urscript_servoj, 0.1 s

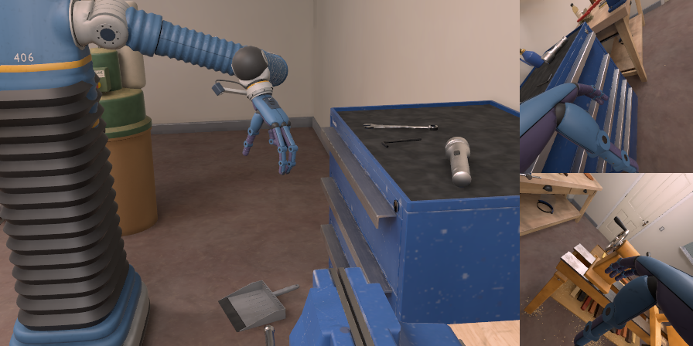R joints 97 18 -80 79 -119 84 -120, 877 41 351, 0 0 -100, 100 0 0, 116, tips 15 -27 139, 23 111 142, 6 111 142, -11 111 137. L joints -26 68 33 116 51 -78 55, 518 690 103, 0 -13 -99, -77 -63 8, 116, tips 15 27 139, 24 -111 143, 7 -111 143, -9 -32 71. Torso joints 371. Camera 1690 636 492, -94 3 -34, 5 100 -4
servoj([1.6973, 0.3147, -1.3988, 1.3791, -2.0821, 1.4598, -2.0942]) # right
rq_move(0) # right
set_thumb([0.015, -0.027, 0.139]) # right
set_index([0.023, 0.111, 0.142]) # right
set_middle([0.006, 0.111, 0.142]) # right
set_ring([-0.011, 0.111, 0.137]) # right
servoj([-0.4564, 1.1850, 0.5839, 2.0330, 0.8916, -1.3582, 0.9646]) # left
rq_move(0) # left
set_thumb([0.015, 0.027, 0.139]) # left
set_index([0.024, -0.111, 0.143]) # left
set_middle([0.007, -0.111, 0.143]) # left
set_ring([-0.009, -0.032, 0.071]) # left
set_torso([0.371])

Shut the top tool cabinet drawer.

halt
